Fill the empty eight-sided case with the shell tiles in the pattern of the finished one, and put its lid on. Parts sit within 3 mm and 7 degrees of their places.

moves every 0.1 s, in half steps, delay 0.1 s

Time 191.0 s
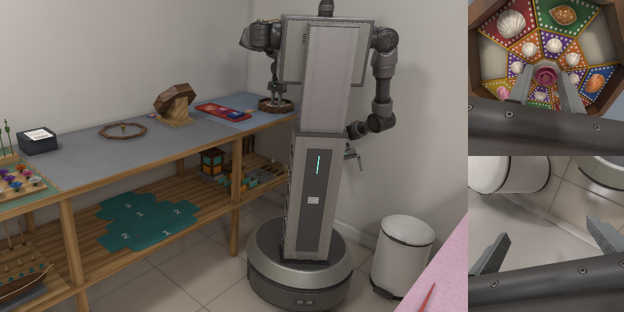C524 R670727709530590470407535511110e682638670 L571655792500600501428499569036e526558761

L478458501500494500500
L455484502499486498500
L423496509499472498500
L398500510500460500500
L379500506500452500500
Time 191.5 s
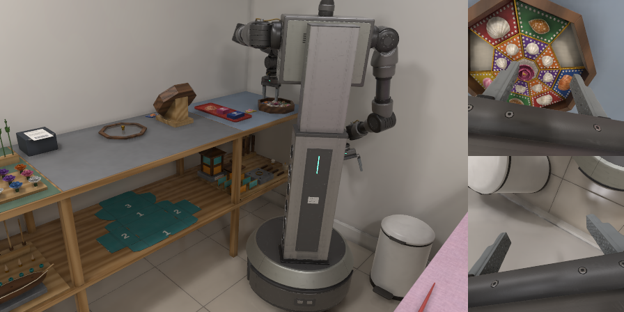C524 R670727709530590470407535511110e682637671 L555649794500600501416500554074e512555759

L371500504500450500500e404498472
L368500502500448500500e405494466
L369500496500446500500
L371500491498446501500
L370500486498448501500
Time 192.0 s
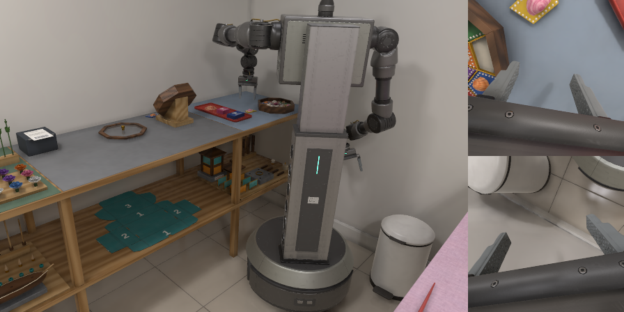C524 R670727709530590470407535511110e681638670 L517649793500600500400500503074e487555749

L371500483500448500500
L369498480500448500500e427494447
L371500474500448500500e432490444
L372500469500446500500
L375500463500446500500
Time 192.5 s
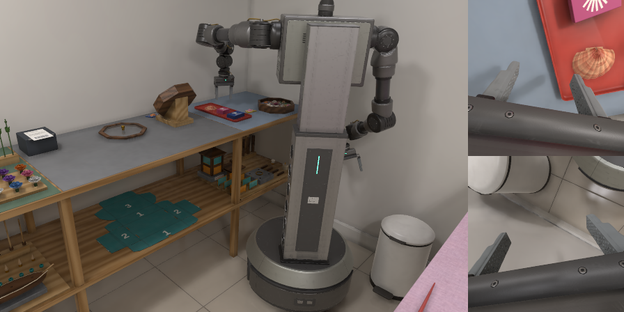C524 R670727709530590470407535511110e682637671 L486649787500600500408500460074e467555735

L376498460500448500500
L376500455500454500500
L376500451500462500500
L380500446498478501500
L384500442
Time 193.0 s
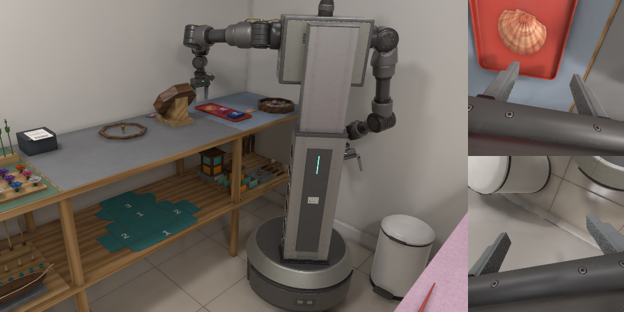C524 R670727709530590470407535511110e682637671 L450649773500600500430500429074e454555720

L387500438e469490449
L385500434501500502500e471488452
L387498431
L391500426500500500500
L394510422
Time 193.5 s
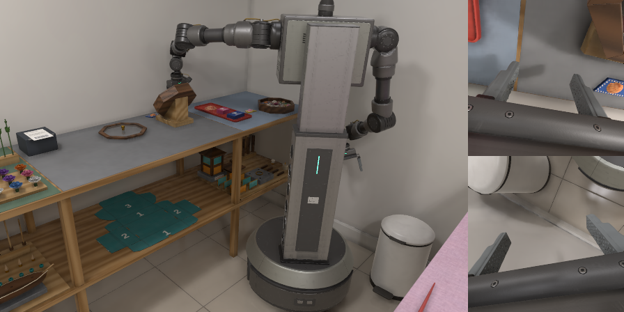C524 R670727709530590470407535511110e682638671 L422649756500600500430500429074e447553707

L400520425
L412524430
L429522439
L448514453
L464506470
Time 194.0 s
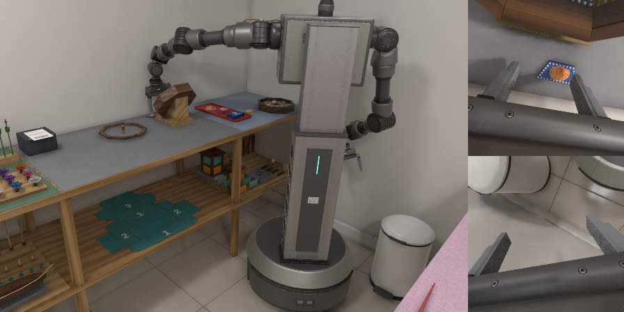C524 R670727709530590470407535511110e682638670 L401655739500600500430500429074e447559705

L482500485
hold
hold
L500500500
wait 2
L497504502
